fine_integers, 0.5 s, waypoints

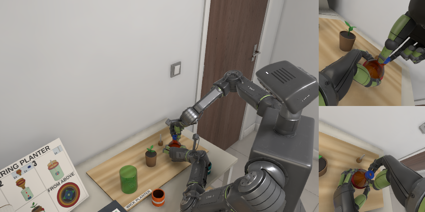R 501 -230 113, 1 0 -100, 77 -64 0, 24, tips 14 27 124, 24 66 125, 7 65 124, -9 40 61, -21 40 55. L 498 -221 46, 45 -77 -46, -86 -51 2, 70, tips 17 -6 124, 24 -87 126, 7 -94 125, -10 -43 55, -22 -42 51. Base. Camera 58 805 982, 40 -76 -52, -88 -47 1
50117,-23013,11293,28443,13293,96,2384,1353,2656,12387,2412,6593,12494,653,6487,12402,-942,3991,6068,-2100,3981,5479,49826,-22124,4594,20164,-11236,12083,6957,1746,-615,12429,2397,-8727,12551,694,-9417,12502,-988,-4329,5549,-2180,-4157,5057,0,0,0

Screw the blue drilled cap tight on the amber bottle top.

50084,-22856,11327,31305,-1945,-41,884,1671,4290,11924,2265,5691,12236,639,5964,12223,-989,4124,5706,-2121,4112,5160,49790,-22186,4588,20142,-11278,12147,5491,1511,-1647,12485,2347,-8457,12570,703,-8690,12464,-1000,-4356,5529,-2107,-4075,5115,-6,-35,1
